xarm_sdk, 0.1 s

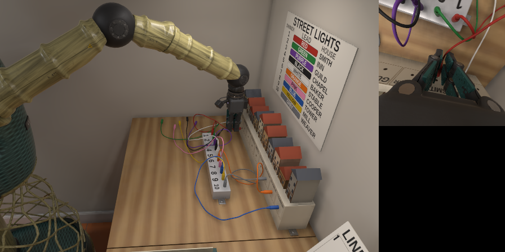R 964 -96 83, 2 1 -100, 25 97 1, 9. Base. Camera 483 -939 718, 27 79 -55, 95 -32 1
arm.set_servo_cartesian([964.2, -95.8, 83.4, 179.2, 1.2, 165.6])
arm.set_gripper_position(71)
base.move(0.0, 0.0, 0.0)

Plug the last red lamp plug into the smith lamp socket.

arm.set_servo_cartesian([969.6, -95.6, 82.8, 179.1, 1.2, 165.6])
arm.set_gripper_position(0)
